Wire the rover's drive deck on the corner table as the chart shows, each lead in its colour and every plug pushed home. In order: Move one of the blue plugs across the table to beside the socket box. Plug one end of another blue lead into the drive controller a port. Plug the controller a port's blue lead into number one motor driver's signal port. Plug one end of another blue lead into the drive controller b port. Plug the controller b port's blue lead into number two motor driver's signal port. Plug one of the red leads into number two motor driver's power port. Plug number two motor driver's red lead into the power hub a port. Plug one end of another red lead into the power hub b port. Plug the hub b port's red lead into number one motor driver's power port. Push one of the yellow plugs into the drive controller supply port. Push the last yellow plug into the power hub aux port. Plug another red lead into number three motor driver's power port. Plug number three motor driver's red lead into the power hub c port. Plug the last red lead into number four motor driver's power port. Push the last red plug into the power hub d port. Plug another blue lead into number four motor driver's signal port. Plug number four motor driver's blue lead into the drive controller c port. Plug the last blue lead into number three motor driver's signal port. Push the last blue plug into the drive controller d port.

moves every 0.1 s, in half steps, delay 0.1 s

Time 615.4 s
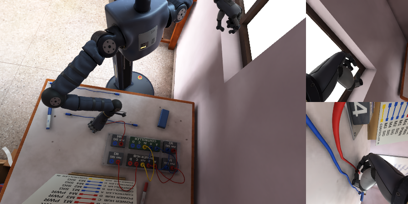C567 R445762307429570512483500401004t517534606i518562608m506543574r491540566l479539560e417682319 L604628386531587461446550568012t517472606i517434608m506457574r490460566l479461560e604611497

Rt501502498i501494497r499500499l500500499
Rt501509495i502489494m500500497r500500497l500500497
Rt502517491i503484490l501500497
Rt502515492m500500497r500500497
Rt502516492i503483491m500500497r500500497l501501498
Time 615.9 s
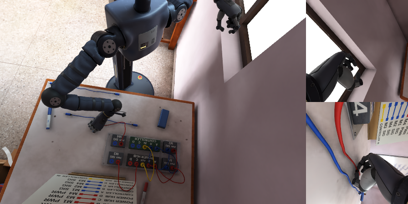C567 R445762307429569512483500402002t517535605i520560607m506543571r490540563l479539557e417682319 L603628386531587461446550568012t517472606i517434608m506457574r490460566l479461560e604611497

Rm500500497l501501498
R502508501t502514493i501484491r500500498l500500498
R500504500t501507496i501493496m500499500r499500500l500499500
R500500500t500500499i501500499m500500502r500500501l500499501
R502500499t500498499i501502499
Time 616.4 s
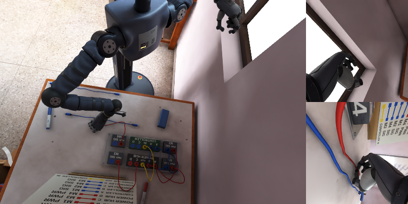C567 R445761307429570512483500401001t518535605i519560607m506543569r490540561l479539555e417682319 L603628386531587461446550568012t517472606i517434608m506457574r490460566l479461560e604611497

R501498498t500497500i501503500l500500501
Rt500496501i501504500
Rt499493502i499507501m500500502r500500502l500500502
R498498501500498500500m500500503
R494498502500494500500t500496500i498503500m500500503r500500502
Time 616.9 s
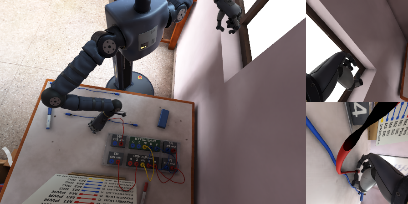C567 R445761307429570512484500401013t517528607i519567608m506543572r491540563l479539557e417682319 L604628386531587461446550568012t517472606i517434608m506457574r490460566l479461560e604611497

R492498500500492500500i498501500m500500502r500500502l500500502
R492498500500492500500
R496500501500494500500m500500501
R498500501r499501501
hold
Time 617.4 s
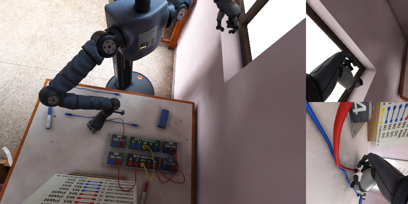C567 R444761307429569508489500401014t517526606i517568608m506543574r490540566l478539559e416680319 L603628386531587461446550568012t517472606i517434608m506457574r490460566l479461560e604611497

hold
R500506500500498500500
R500508500500496500500
R500506500
hold
hold
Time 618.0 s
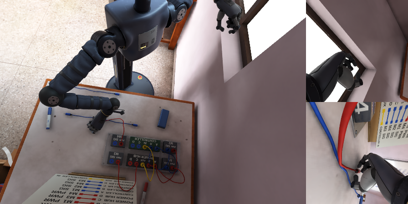C567 R444762307428569507491500400014t517526606i517568607m506543574r490540566l478539559e416680320 L603628386531587461446550568012t517472606i517434608m506457574r490460566l479461560e604611497

hold
Rt500504500i500495500
hold
R500504500
Rt501502500i501495500
hold
Rt501502500i501495500
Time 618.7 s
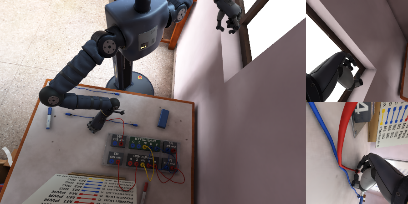C567 R444762307428569507491500400009t517530606i518564608m506543574r490540566l478539559e416681319 L604628386531587461446550568012t517472606i517434608m506457574r490460566l479461560e604611497

Rt500503500i500495500
hold
Rt500503500i500495500
Rt500500501
Rt501501499i501496498
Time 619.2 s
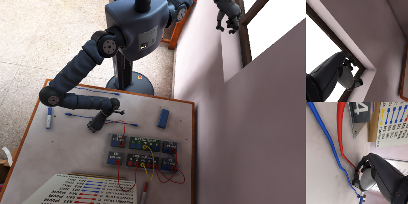C567 R444762307428570506491500400004t517533606i518561608m506543574r490540566l478539559e416680319 L604628386531587461446550568012t517472606i517434608m506457574r490460566l479461560e604611497

Rt501508495i502490494m500500498r500500498l501500498
Rt502515491i503485490m500500497r500500497
Rt502516491i503485491m500500497l501501497
Rt502516492i503484491m500500497r500500497
Ri502483491m500500497r500500497l501500498
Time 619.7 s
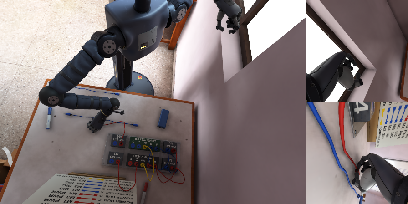C567 R444761307428570506491500400002t518535605i520559607m506543571r490540563l479540557e416680320 L603628386531587461446550568012t517472606i517434608m506457574r490460566l479461560e604611497

Rm500500497l500500498
Rt502516491m500500497r500500497l500500498
hold
R498498501i504483490m500500497r500501497l500501498
R498484501
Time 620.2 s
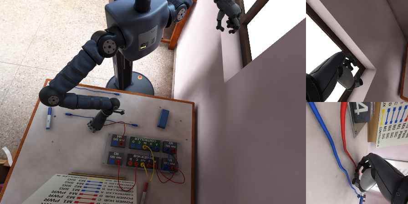C567 R444761307429570507491500400002t518534606i518559608m507543566r490540559l478540554e416680320 L604628386531587461446550568012t517472606i517434608m506457574r490460566l479461560e604611497

R506468498501502498500t502515491i504485490m500500497r500501498l500501498
R517452495502506493500t501511494i502489493m500501498r500501498l500501498
R535436490504514486500t501507496i502492495m500501498
R558420483505524476500m500501499r500501499
R575410478505530467500m500501499r500501499
